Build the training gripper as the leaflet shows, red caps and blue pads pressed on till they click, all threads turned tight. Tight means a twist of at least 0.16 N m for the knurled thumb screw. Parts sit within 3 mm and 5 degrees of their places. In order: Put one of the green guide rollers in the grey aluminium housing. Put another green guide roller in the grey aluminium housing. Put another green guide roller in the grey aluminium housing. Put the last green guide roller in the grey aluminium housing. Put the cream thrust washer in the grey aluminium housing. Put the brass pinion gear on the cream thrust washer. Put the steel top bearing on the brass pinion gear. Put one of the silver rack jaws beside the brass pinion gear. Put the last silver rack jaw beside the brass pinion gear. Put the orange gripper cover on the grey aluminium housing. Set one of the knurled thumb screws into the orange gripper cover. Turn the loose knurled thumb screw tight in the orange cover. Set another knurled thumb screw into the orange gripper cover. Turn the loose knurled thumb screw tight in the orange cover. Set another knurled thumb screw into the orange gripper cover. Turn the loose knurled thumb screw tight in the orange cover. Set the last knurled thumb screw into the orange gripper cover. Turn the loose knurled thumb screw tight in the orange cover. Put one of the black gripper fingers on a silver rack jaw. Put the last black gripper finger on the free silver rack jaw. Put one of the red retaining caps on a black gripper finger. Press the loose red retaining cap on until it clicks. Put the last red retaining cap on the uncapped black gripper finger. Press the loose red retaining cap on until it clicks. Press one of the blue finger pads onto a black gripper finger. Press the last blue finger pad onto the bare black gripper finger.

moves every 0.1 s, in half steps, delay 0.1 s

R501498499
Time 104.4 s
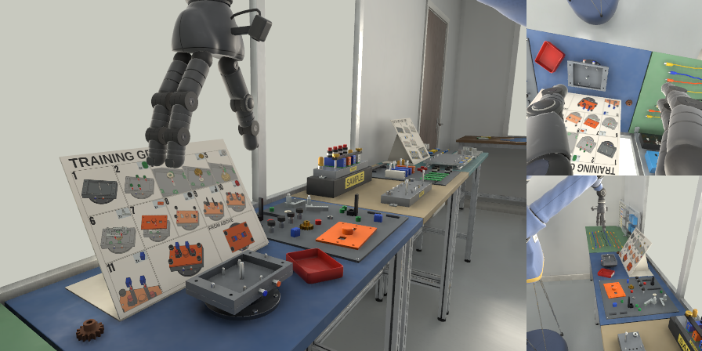C511 R484513373501600500448500414153t500408677i515590678m485590678e564403447

B504501498
B513504491
B524508484
B533510478
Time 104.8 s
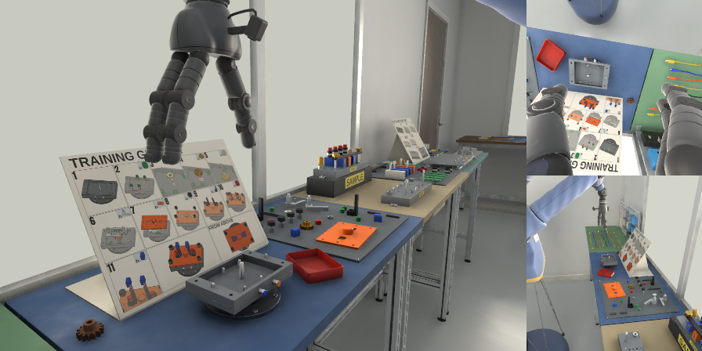C511 R480512379500600500446500416153t500408677i515590678m485590678e561403450

R494502497 B537511476
B535510478
B528508482
B516505489
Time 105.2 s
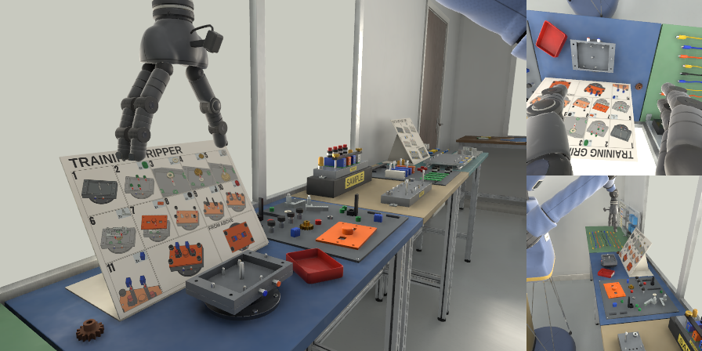C511 R466513395501600500441500419153t500408677i515590678m485590678e554403460

hold
hold
hold
hold
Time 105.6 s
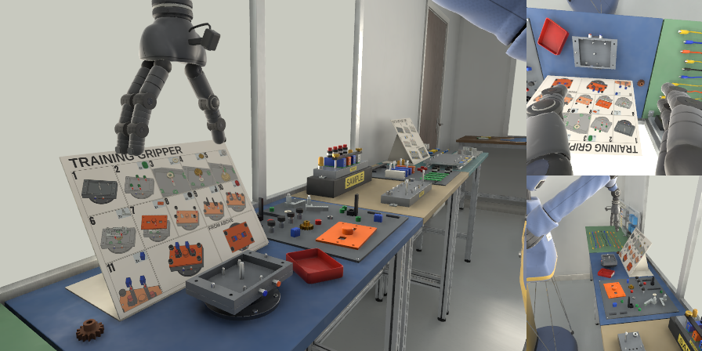C511 R467512395500600500440500420153t500408677i515590678m485590678e553403461

hold
hold
hold
hold
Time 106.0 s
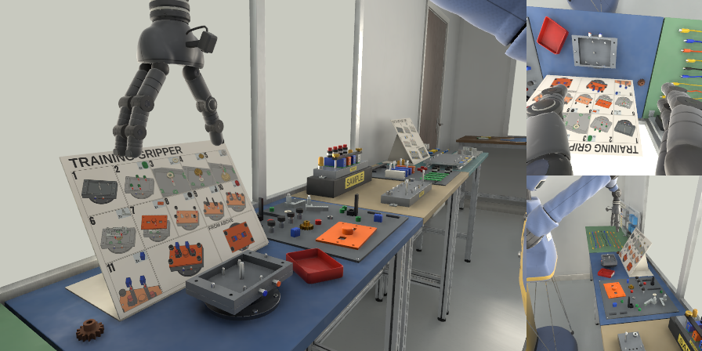C511 R466513396501600500440500420153t500408677i515590678m485590678e553403461

E496501
E487505
E480507
E483506
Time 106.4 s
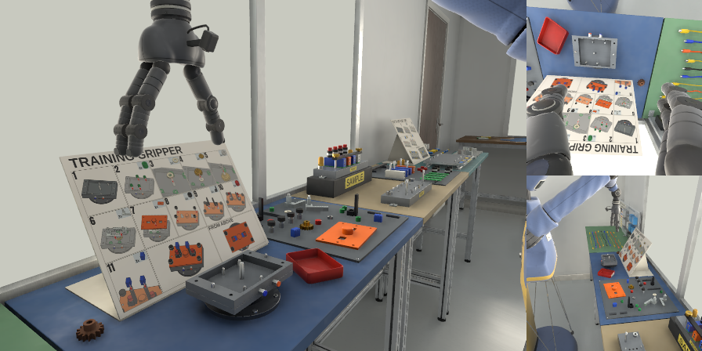C511 R466513396501600500440500420153t500408677i515590678m485590678e553403461

hold
hold
hold
hold
hold
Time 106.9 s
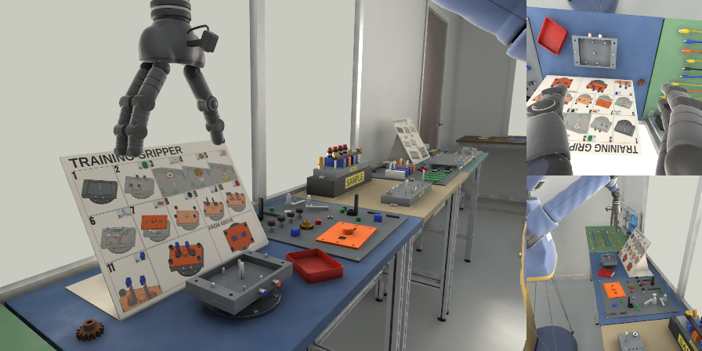C511 R467513396501600500440500420153t500408677i515590678m485590678e553403461

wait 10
R508502506500498500500t500504500i500496500m500496500
R519508517500494500500t500512500i500488500m500488500
R536516535500486500500
R551524552500480500500t500510499i500489499m500489499
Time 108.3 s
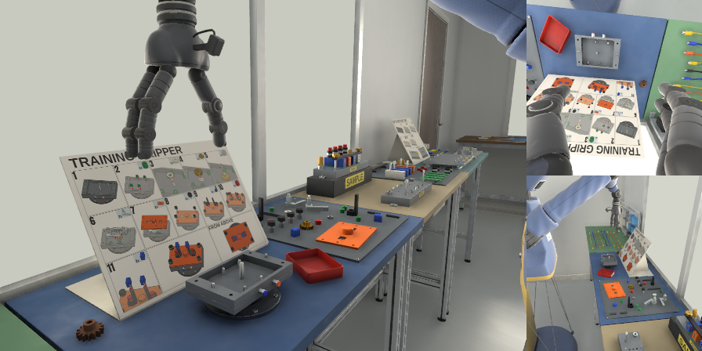C511 R470515400501600500445501417139t500418677i515580679m485580679e556404466

R563528566500476500500t500508499i500490499m500490499e543502571
R571532572500474500500t500507500i500489500m500489500e551502575
R572532573500474500500t500506500i500488500m500488500e554504574
R572534573501474498500t500506500i500487500m500487500e554508574
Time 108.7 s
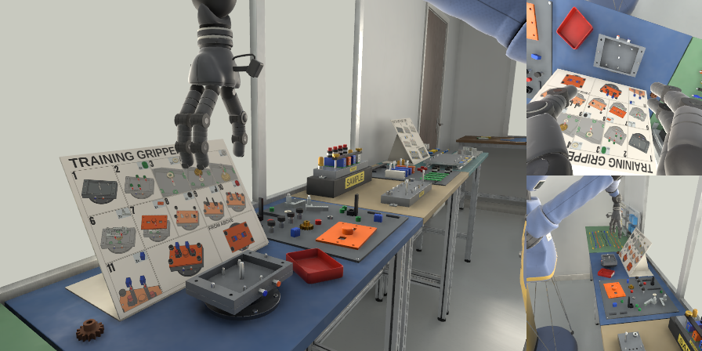C511 R485522416500600500461500408118t500427677i515568678m485568678e567404483

R571532572501474498500t500507500i500488500m500488500e556510571
R571534572501474498500t500508500i500488500m500488500e559510568
R571534575500472500500t500508500i500488500m500488500e561512568
R571532575500472500500t500509500i500488497m500488497e564512565
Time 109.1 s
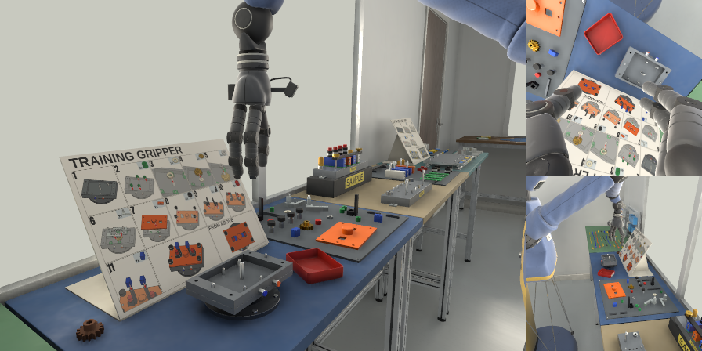C511 R500530432500600500481500402095t500436677i515553678m485553678e580405498

R572532573501474498500t500509500i500488492m500488492e565516563
R572534573501474498500t500510500i500488486m500488486e566518559
R571534572501474498500t500510500i500488485m500488485e567518557
R568532573501474498500t500510498i500489490m500489490e570518557
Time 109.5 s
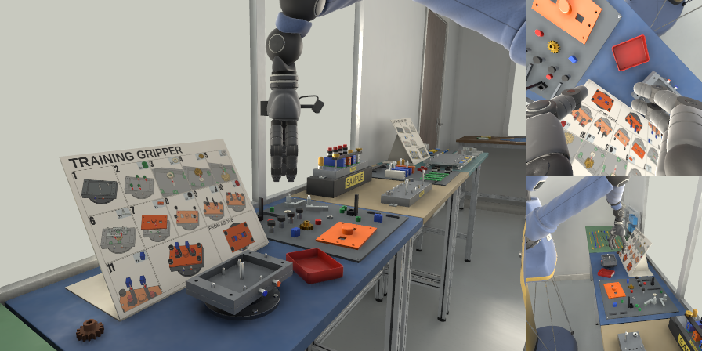C511 R516538449500600500501500400068t500447677i515537665m485537665e595408511

R569532574501474498500t500512490i500489495m500489495e574522555
R571532572501474498500t500512485i500490498m500490498e575524553
R572534573500472500500t500512484i500494499m500494499e580526550
R569532574502474501500t500510490i500495500m500495500e582528548
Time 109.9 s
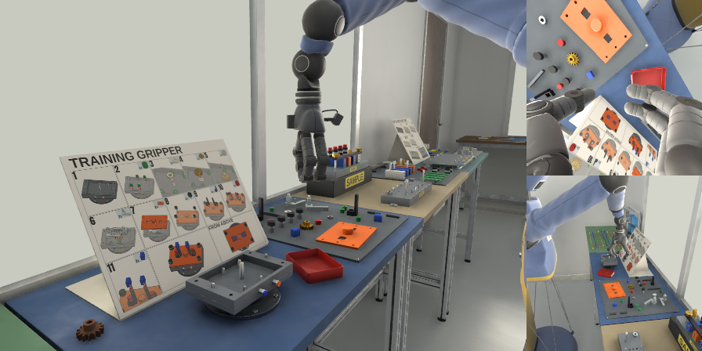C511 R531545465500600499522499402041t500462663i515525660m485525660e612413522

R572534573503474500500t500508496i500495500m500495500e583530544
R571532572501474498500t500507499i500496500m500496500e582530541
R571532572501474498500t500506500e586534539
R569532574501474498500t500506500e590536537
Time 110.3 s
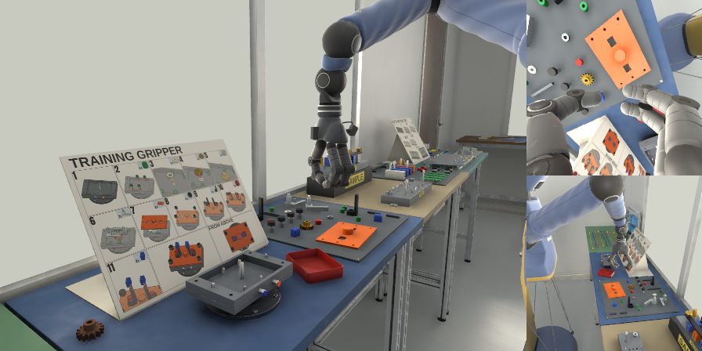C511 R546553482500600499541499409027t500472658i515521660m485521660e631419531

R571534575503472500500t500503500e591540533
R571532572503472500500t500505498i500496498m500496498e594536529
R571532572503474500500t500501500i500499500m500499500e596538526
R567532570503476500500t500504499i500497499m500497499e593546524
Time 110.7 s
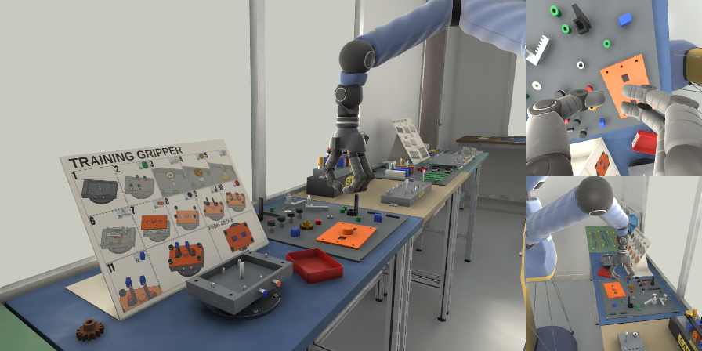C511 R562561499500600499559500419020t500476658i515519659m485519659e652427538

R559534561501478498500t500502501i500502501m500502501e585570528
R546536548501482498500e572588531
R528542529503490500500t500500501e539584525
R511546511503496500500
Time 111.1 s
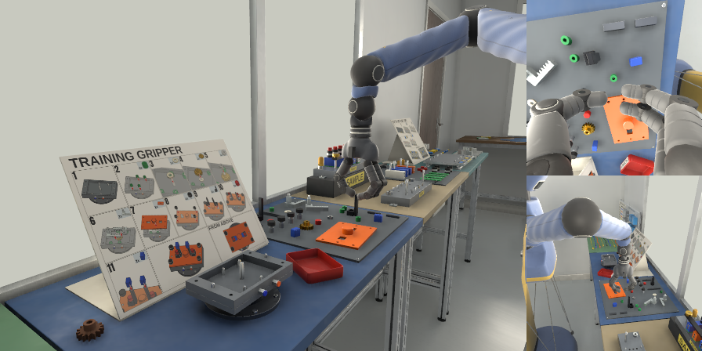C511 R572569510500600499569500428020t500478658i515520660m485520660e666443543

R503538500
R500522497
R501510496e502520504
R500502497e508524506
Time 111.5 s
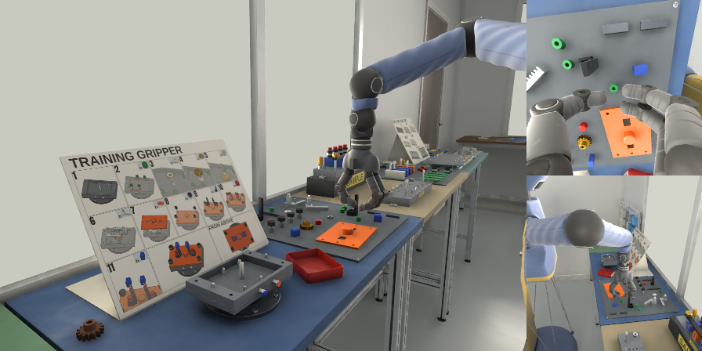C511 R572576510500600500569500428020t500478659i515520660m485520660e665448545

Re512526507
R500498497
Re508516503
hold
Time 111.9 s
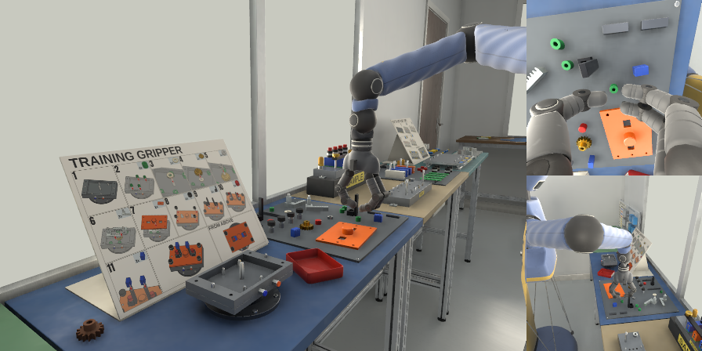C511 R572576510500600500569500428020t500478659i515520660m485520660e666451545

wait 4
R501496496
hold
R501496496
hold
hold
R498504496
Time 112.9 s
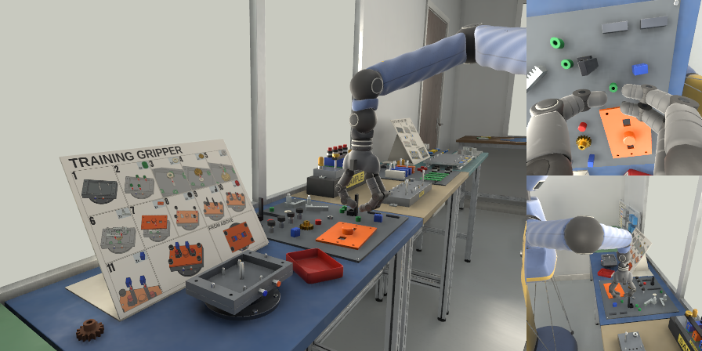C511 R572576510500600500569500428020t500478659i515520660m485520660e666451545

R496514495
R495524494
R495528494
R496528495
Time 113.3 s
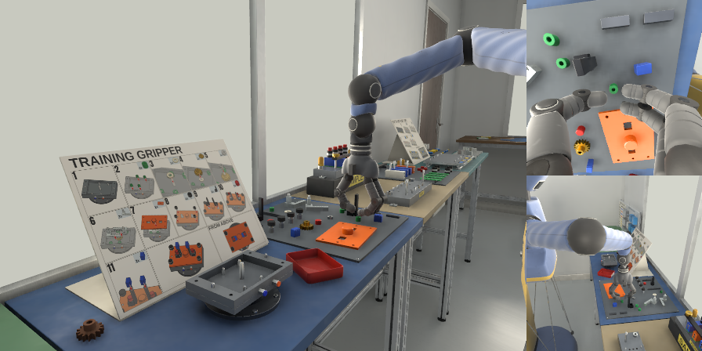C511 R571581509500600500569500428020t500478659i515520660m485520660e663454546

R499524494
R500516497
R500510497
hold
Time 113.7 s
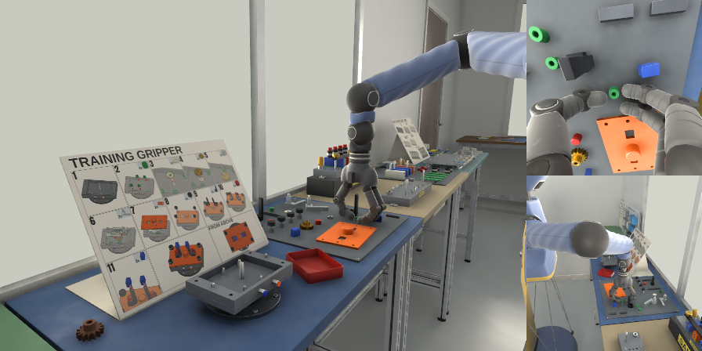C511 R571586509500600500569500428020t500478659i515520660m485520660e662456547

hold
R500500497t500505500i500495500m500495500
hold
Rt500505500
Rt500503500i500496500m500496500
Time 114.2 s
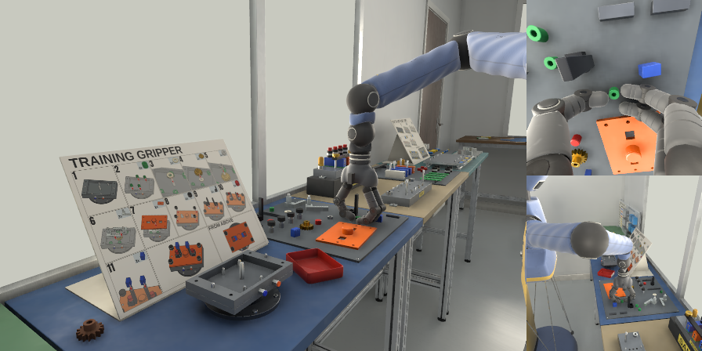C511 R571586509500600500569500428012t500482658i515517660m485517660e662456547

Rt500503500i500496500m500496500
Rt500498500i500501500m500496500
Rm500496500
Rm500496500
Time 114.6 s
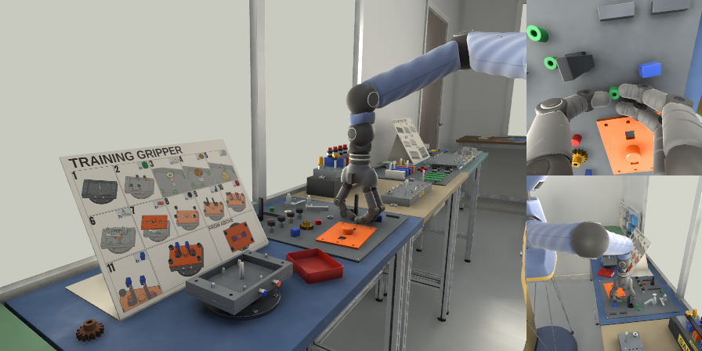C511 R571586509500600500569500428009t500483658i515515659m485512660e662456547

Ri500501501m500496501
Rm500496501
Rt500502500i500499500m500501500
Rt500504500i500498500m500500499
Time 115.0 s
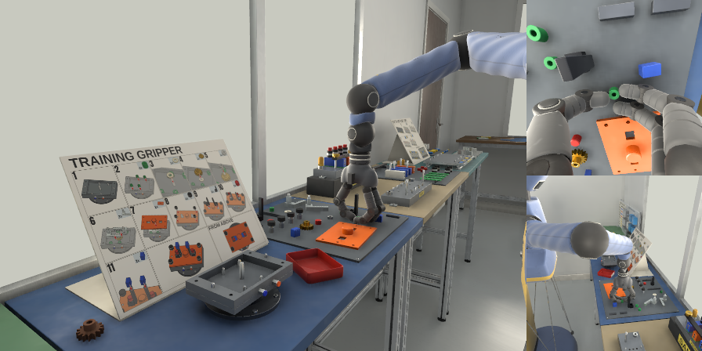C511 R571586509500600500569500428008t500481658i515516659m485508660e662456547

hold
hold
hold
hold
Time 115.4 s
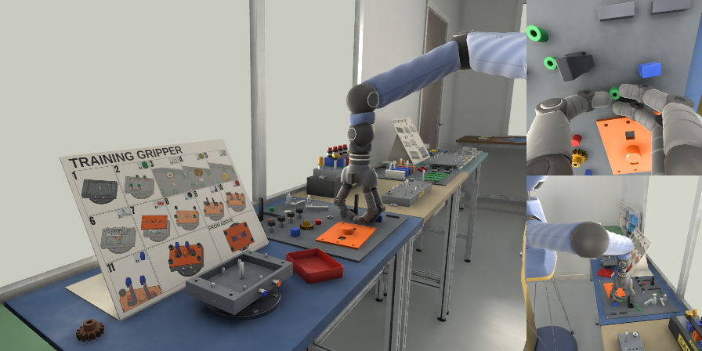C511 R571586509500600500569500428006t500484658i515516659m485508659e662456547

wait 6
R502492497
R502484497e505490496
R500474497t500502499i500497499e508486496
R496468495m500499500
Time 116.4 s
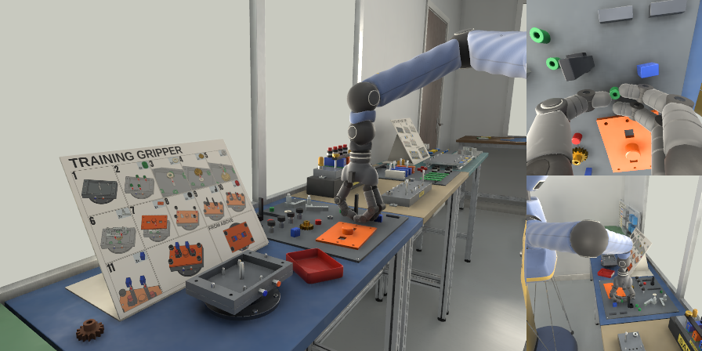C511 R571583509500600500569500428006t500484658i515516660m485508659e662454546

R493464489500496500500
R486466479500492500500
R468476460501486498500
R451484442501480498500e422478496
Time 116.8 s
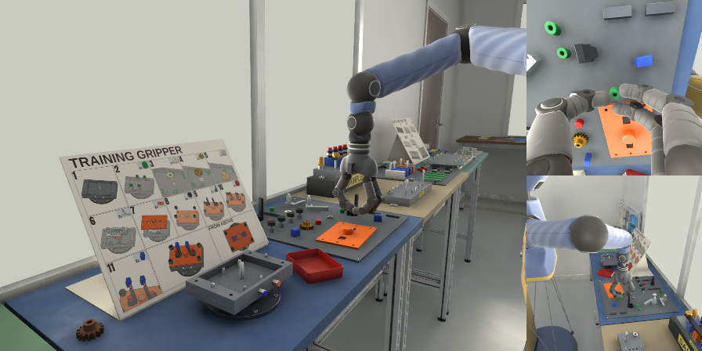C511 R568577505500600500574500432005t500484658i515516660m485508659e658450546

R440488428500476500500e408476492
R436488420498474499500e405476489
R434486419498472499500e398484484
R434486419499470502500e400484479
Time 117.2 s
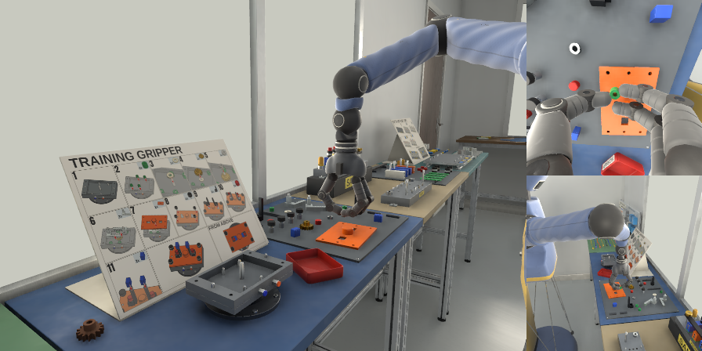C511 R554575489501600500585499448005t500484658i515516660m485508659e635444543

R432486417499470502500e401482474
R432488417499472502500e402484470
R432488417499472502500
R433486420499472502500
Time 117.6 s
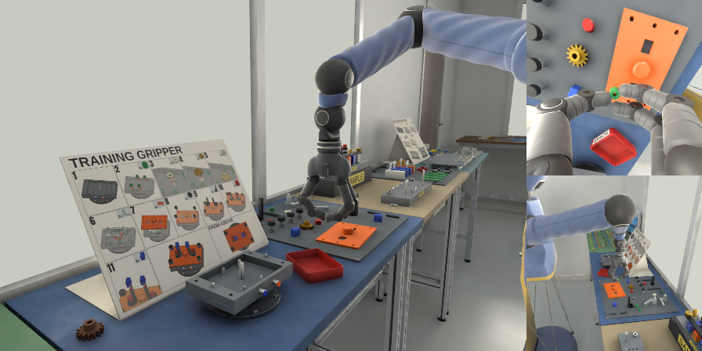C511 R539573471501600500595500467005t500484658i515516660m485508659e612440535

R434486419500470500500
R434486419500470500500e409488455
R434488419499472502500e414488451
R433488420499472502500e418492449
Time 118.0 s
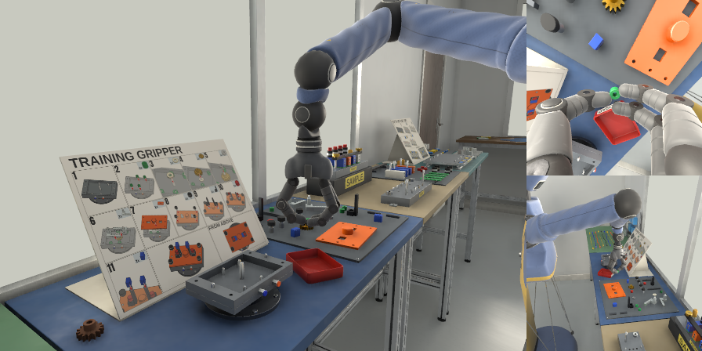C511 R524570454501600500599499489005t500484658i515516660m485508659e590436524

R434488419499472502500e421496449
R432486417499472502500e422496444
R434486419499472502500e424494438
R434488419500472500500
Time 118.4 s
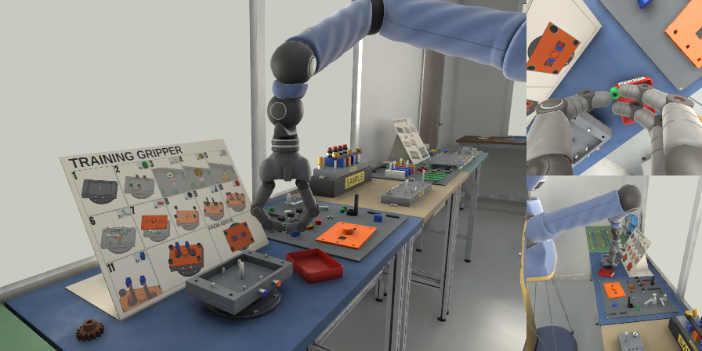C511 R510568437501600500599499510005t500484658i515516660m485508659e572434511

R433488420499472502500
R434488421499472502500
R441488429500474503500e444496439
R447488434500476503500e451494442
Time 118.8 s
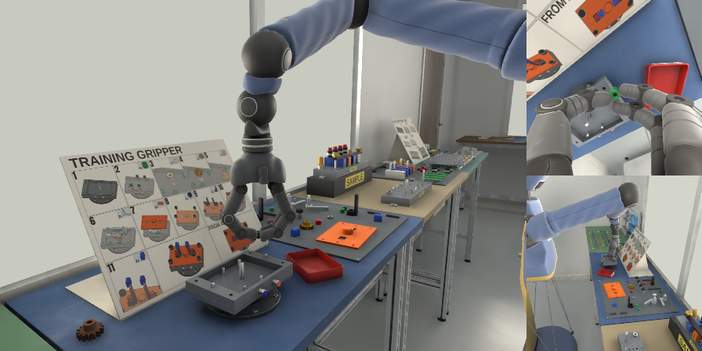C511 R495566421501600500595499531005t500484658i515516660m485508659e557433496

R461492449499482502500e464498455
R473498464500488500500
R485504481
R495510491499498502500
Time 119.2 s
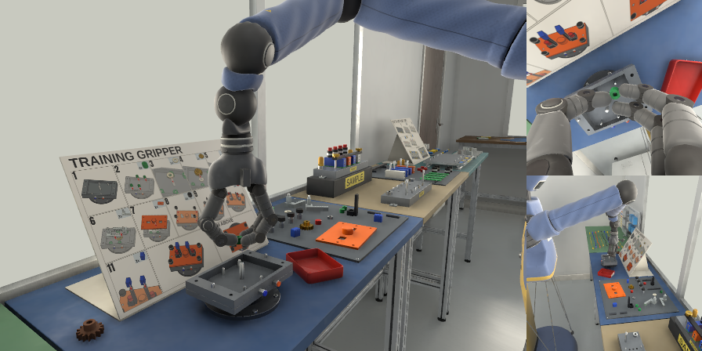C511 R489566413501600500592499540005t500484658i515516660m485508659e551432488

R500510497
hold
hold
R500498497
hold
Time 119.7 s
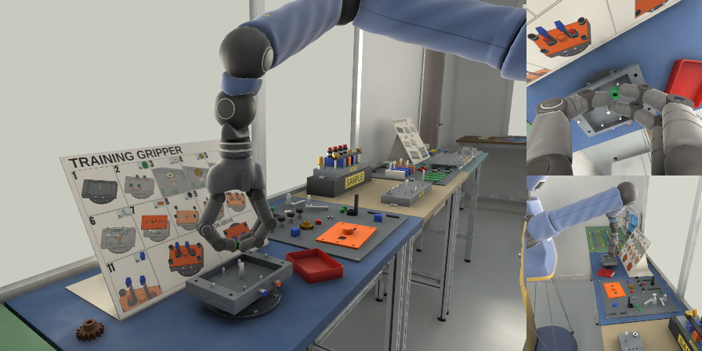C511 R489567413500600500592500540005t500484658i515516660m485508659e551434489

hold
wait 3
R501504498502500501500
R503510500504500501500
R504516501506500502500
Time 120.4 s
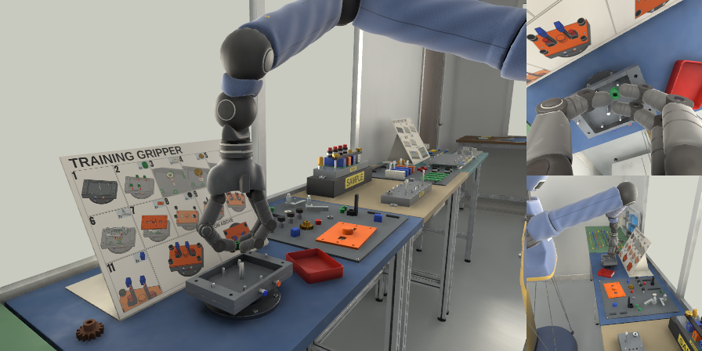C511 R489569413500600501592500540005t500484658i515516660m485508659e550434488

R504516501506500502500
R504516501506500502500
R504516501
R504514498503500502500
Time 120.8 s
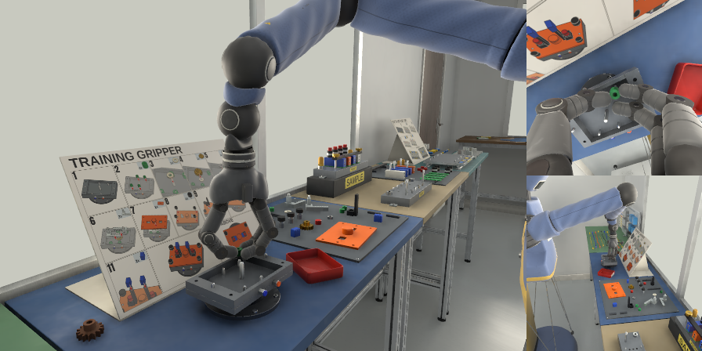C511 R489572414499600504592500540005t500484658i515516660m485508659e549436487

R501510498
R501508498
R500506497
hold
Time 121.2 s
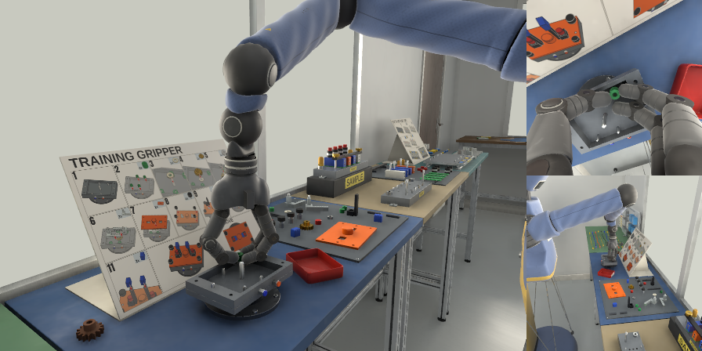C511 R490574414498600505592500540005t500484658i515515660m485508659e548436487

hold
hold
Rt500501500i500498500
Rt500499500i500499500
Rt500498500i500502500m500502500
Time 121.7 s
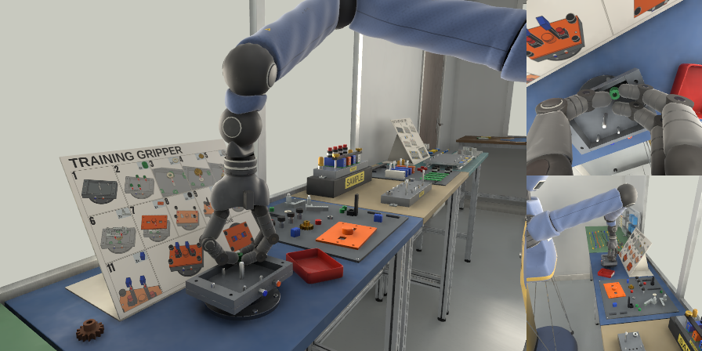C511 R489574414498600505592500540005t500484659i515515659m485508659e548437486

Rt500497500i500503500m500503500
Rt500497500i500504500m500504500
hold
Ri500504501
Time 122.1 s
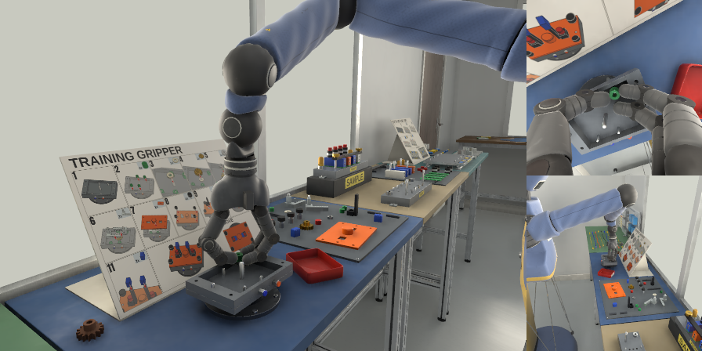C511 R489574414498600505592500540009t500482658i515517658m485511659e548437487

Rt500497501i500504502
R501496498i500504502
R501488498t500497501i500504502
R503474500i500504502
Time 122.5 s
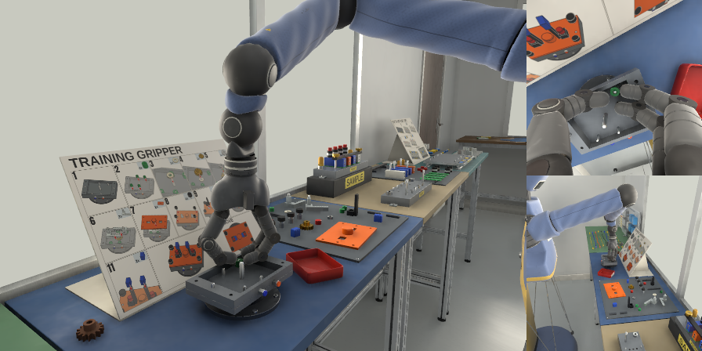C511 R490574414498600505592500540013t500480658i515519659m485512659e548436487

R504458501t500500501i500500501m500503500
R511458511501504498500t500499500i500500499m500508501
R520474530501506498500i500499500m500508501
R532488550498510499500e542492547
